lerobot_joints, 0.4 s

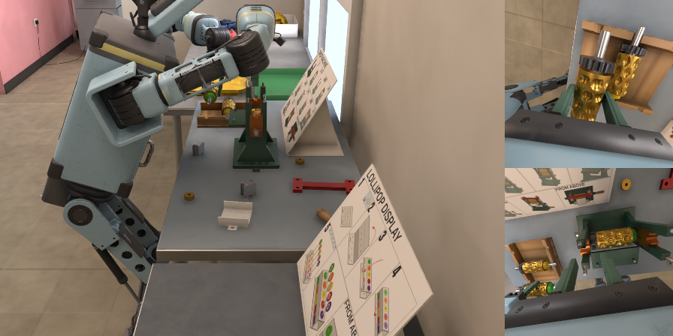R joints 135 8 -88 88 -69 94 -93, 441 37 239, 0 2 -100, -10 -100 -2, 42. L joints 146 68 -116 136 -72 89 -35, 320 291 122, -15 2 -99, 97 -17 -15, 50. Torso joints 430. Base. Camera 141 -1623 762, 15 88 -45, 98 -17 0
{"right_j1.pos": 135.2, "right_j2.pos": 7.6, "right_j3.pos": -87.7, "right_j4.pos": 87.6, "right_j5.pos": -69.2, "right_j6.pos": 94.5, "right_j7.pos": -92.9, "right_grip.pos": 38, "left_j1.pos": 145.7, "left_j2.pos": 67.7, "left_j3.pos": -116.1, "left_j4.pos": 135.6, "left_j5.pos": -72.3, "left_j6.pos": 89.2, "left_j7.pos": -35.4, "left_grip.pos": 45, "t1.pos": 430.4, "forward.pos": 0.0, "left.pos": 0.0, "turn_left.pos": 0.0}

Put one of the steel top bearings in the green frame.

{"right_j1.pos": 137.7, "right_j2.pos": 18.4, "right_j3.pos": -84.3, "right_j4.pos": 101.3, "right_j5.pos": -65.2, "right_j6.pos": 97.5, "right_j7.pos": -98.1, "right_grip.pos": 38, "left_j1.pos": 148.8, "left_j2.pos": 51.1, "left_j3.pos": -107.7, "left_j4.pos": 128.3, "left_j5.pos": -61.5, "left_j6.pos": 87.9, "left_j7.pos": -27.1, "left_grip.pos": 37, "t1.pos": 430.7, "forward.pos": 0.1, "left.pos": 0.0, "turn_left.pos": 0.0}
